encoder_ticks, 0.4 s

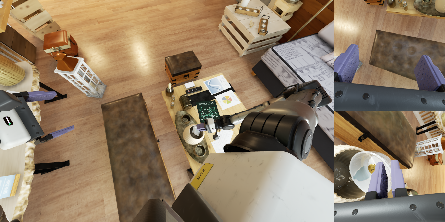R joints -51 65 -25 114 35 22 101, 145 -309 286, 60 64 -48, 60 4 80, 10. L joints 65 30 -37 110 90 -92 130, 496 79 738, 9 -67 -73, -84 35 -42, 94. Torso joints 306. Camera 197 -42 1029, 24 -27 -93, -75 -66 0
1466,2789,1759,3340,2443,2300,3195,10,2791,2387,1623,3304,3075,1006,3524,94,306

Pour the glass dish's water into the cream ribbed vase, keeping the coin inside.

1469,2777,1743,3308,2412,2384,3189,0,2791,2387,1623,3304,3075,1006,3524,94,306
